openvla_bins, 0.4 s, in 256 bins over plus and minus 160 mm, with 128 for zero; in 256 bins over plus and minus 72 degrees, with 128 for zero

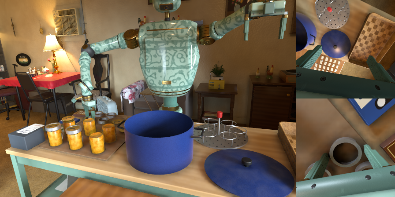R -372 124 1333, 4 96 28, -62 -20 76, 86. L 440 -237 791, 5 96 28, 97 2 -24, 110. Base. Camera 1282, -5 -96 -28

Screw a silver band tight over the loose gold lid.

128 128 128 128 128 128 135 128 128 128 128 128 128 255 128 128 128
